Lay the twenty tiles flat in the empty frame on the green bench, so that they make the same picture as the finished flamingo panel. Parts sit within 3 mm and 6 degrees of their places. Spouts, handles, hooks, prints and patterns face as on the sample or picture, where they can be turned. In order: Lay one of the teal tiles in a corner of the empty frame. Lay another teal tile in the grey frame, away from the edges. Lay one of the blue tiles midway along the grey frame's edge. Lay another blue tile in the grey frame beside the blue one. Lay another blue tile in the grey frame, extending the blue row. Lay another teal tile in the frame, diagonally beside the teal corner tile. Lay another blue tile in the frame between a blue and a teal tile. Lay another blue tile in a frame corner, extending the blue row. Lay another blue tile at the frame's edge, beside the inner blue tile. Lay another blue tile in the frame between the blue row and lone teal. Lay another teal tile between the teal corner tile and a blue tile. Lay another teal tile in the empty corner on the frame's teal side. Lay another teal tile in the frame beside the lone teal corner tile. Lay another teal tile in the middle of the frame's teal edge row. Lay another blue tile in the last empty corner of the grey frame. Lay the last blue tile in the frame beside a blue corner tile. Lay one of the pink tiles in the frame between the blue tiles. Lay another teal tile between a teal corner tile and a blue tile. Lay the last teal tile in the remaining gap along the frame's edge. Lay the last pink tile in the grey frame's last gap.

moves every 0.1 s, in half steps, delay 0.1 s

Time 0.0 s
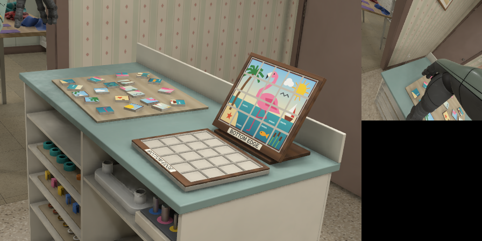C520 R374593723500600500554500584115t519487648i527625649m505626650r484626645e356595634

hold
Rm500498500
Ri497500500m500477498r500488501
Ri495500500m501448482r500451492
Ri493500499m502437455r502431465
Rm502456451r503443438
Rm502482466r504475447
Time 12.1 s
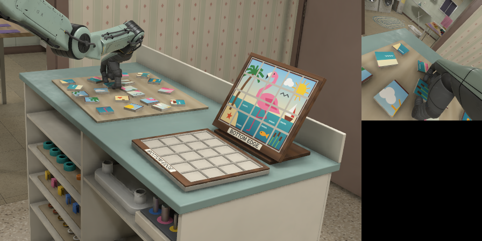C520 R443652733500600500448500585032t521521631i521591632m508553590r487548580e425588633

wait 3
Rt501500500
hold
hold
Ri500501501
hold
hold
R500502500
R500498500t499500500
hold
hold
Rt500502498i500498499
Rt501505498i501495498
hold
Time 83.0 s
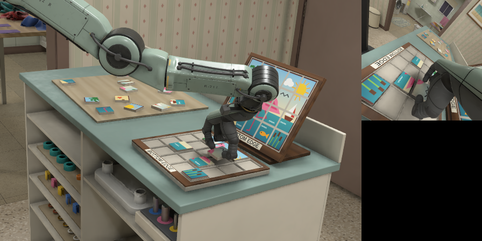C520 R536646574500600500450500586027t522525629i522587631m508554576r486552568e471575553

R501518503
R499516502
R500514500
R500510500
hold
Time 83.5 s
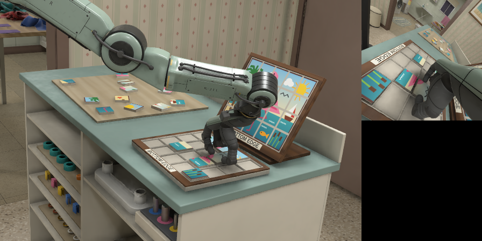C520 R536650574500600500449500586027t522525630i522587631m508554576r486552568e472573554

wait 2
Rt500509497i501491497
Rt500503499i500497499
Rt500499500i500501500
hold
Rt500498500i500501500
Ri500502500
Rt500498500i500503500
hold
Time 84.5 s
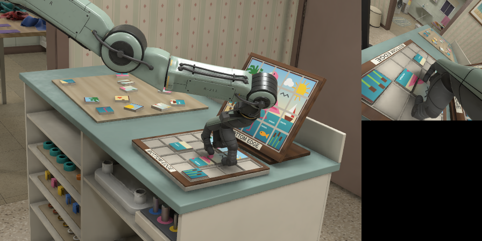C520 R536650574500600500449500586030t522522629i522589630m508554576r486552568e472573554

R500500500i499503501
R500494500
R500488500t500501500i499500500m500499505r500498505
R497480505i500499499m500498509r500497508
R493472512m500498509r500497508
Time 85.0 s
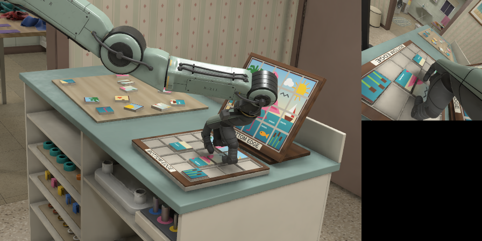C520 R536648574500600500449501586031t522522629i522591631m508553579r486550570e472574554

R483470532501502503500t499501499m500500507r500499506
R472472553501504503500i500499500m500501504r500500504
R459478576500504500500m500501503
R448486590500504500500
R438492598500506500500r500500501
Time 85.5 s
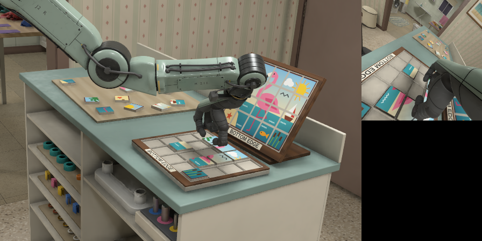C520 R526641591500600499452501588029t521523629i522590630m508553589r486548579e460588561

R431498601502506501500
R424500601502506501500
R422502598502506501500
R419502598502508501500
R417500594502508501500
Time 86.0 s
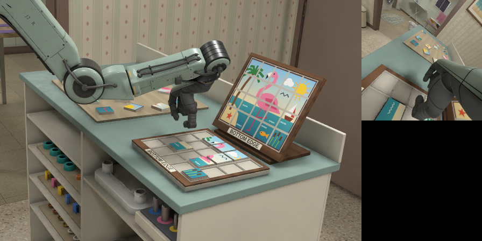C520 R506640618501600499458501591029t521523629i522590630m508553589r486548580e442601571

R414500591502506501500
R412502587502506501500
R410502586502506501500
R407500584502506501500
R405500583502508501500
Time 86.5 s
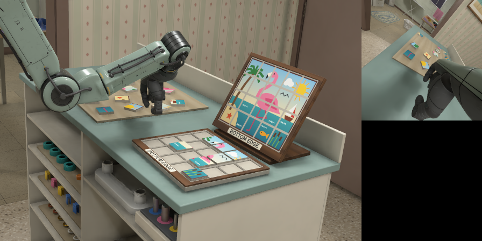C520 R483640639501600499463501593029t521523629i522590630m508553589r486548580e428608576

R407502584502508501500
R407502584502508501500
R407500584502508501500
R408502582502508501500
R407506584502506501500
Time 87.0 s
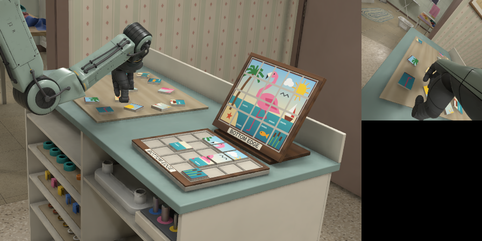C520 R455641664500600499471501596029t521523629i522590630m508553589r486548580e411613581

R411510581502506501500
R418512577502508501500
R432514562
R450516544504504500500
R471514529
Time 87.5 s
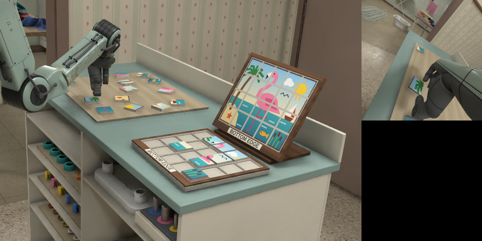C520 R434644682500600499476501597029t521523629i522590630m508553589r486548580e404613585

R486510515502502501500
R495506504
R500502500
hold
hold
R500510500
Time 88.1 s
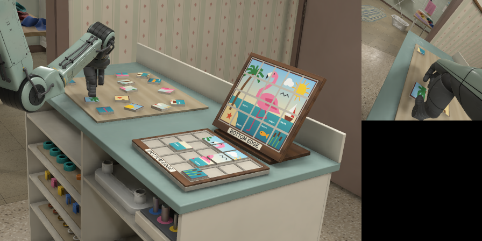C520 R432645684500600500477500597029t521523629i522590630m508553589r486548580e403614585

R500522500
R500526500
R500524500
R500518500
R500512500
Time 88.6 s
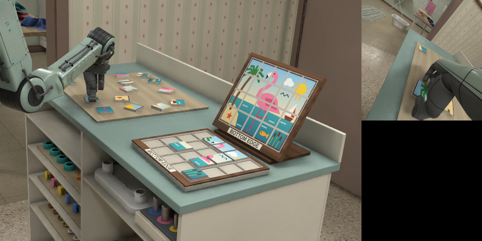C520 R432650684500600500477500597029t521523629i522590630m508553589r486548580e402614584

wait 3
Rt501503500i501497500
Rt501504500i501495500
Rt501502500
Rt500503499i500497499m500500499r500500499
R500498500t500504499m500500497r500500497
R500490500t500505499i500496499m500500496
